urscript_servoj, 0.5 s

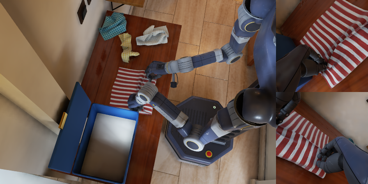R joints -9 -1 -29 104 -30 -65 41, 435 -35 40, 17 0 -99, 99 0 17, 4, tips 15 37 125, 21 57 126, 4 56 125, -13 57 122, -28 59 109. L joints 23 24 -43 92 13 -96 16, 454 134 42, -38 5 -92, -92 10 38, 0, tips 16 -48 124, 23 -56 127, 3 -44 124, -12 -44 119, -28 -49 109. Torso joints 618. Base. Camera 402 538 1233, 7 -37 -93, -97 -23 2
servoj([-0.1538, -0.0256, -0.4987, 1.8175, -0.5231, -1.1428, 0.7075]) # right
rq_move(244) # right
set_thumb([0.015, 0.037, 0.125]) # right
set_index([0.021, 0.057, 0.126]) # right
set_middle([0.004, 0.056, 0.125]) # right
set_ring([-0.013, 0.057, 0.122]) # right
set_little([-0.028, 0.059, 0.109]) # right
servoj([0.3989, 0.4250, -0.7483, 1.6101, 0.2219, -1.6721, 0.2809]) # left
rq_move(255) # left
set_thumb([0.016, -0.048, 0.124]) # left
set_index([0.023, -0.056, 0.127]) # left
set_middle([0.003, -0.044, 0.124]) # left
set_ring([-0.012, -0.044, 0.119]) # left
set_little([-0.028, -0.049, 0.109]) # left
set_torso([0.618])
set_base([0.000, 0.000, 0.0000])

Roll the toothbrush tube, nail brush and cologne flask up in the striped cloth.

servoj([-0.1430, 0.0390, -0.4850, 1.7642, -0.4804, -1.1370, 0.6895]) # right
rq_move(245) # right
set_index([0.021, 0.056, 0.125]) # right
set_thumb([0.020, -0.079, 0.108]) # left
set_index([0.019, -0.032, 0.117]) # left
set_middle([0.005, -0.038, 0.121]) # left
set_little([-0.027, -0.049, 0.109]) # left
set_base([0.000, 0.000, 0.0002])
